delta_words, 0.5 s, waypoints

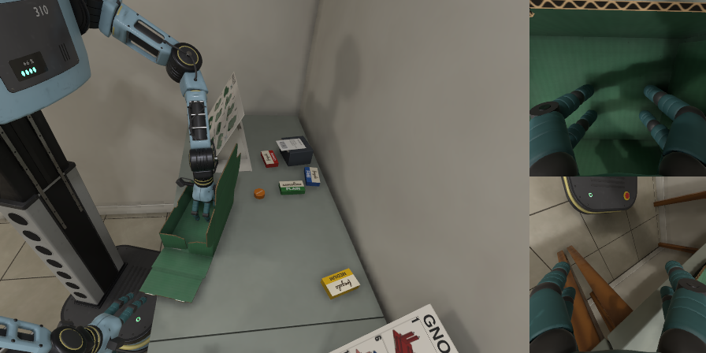R -292 753 259, 12 85 52, 22 -53 82, 112, tips 18 -66 131, 19 66 131, -19 66 131, -19 -66 131. L -146 707 617, 0 100 0, 17 0 99, 59, tips 19 39 131, 19 -36 131, -19 -35 131, -19 37 130. Base. Camera 1524, 5 66 75, 100 -8 0

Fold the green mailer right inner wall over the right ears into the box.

R right 11 up 45 away 42 tipaway 1 ccw 3 close 54t500529504i500457503m500456503r500543503 L left 1 down 9 away 2 tipaway 0 open 4t500502500i500497501m500495501r500502501 B500500500
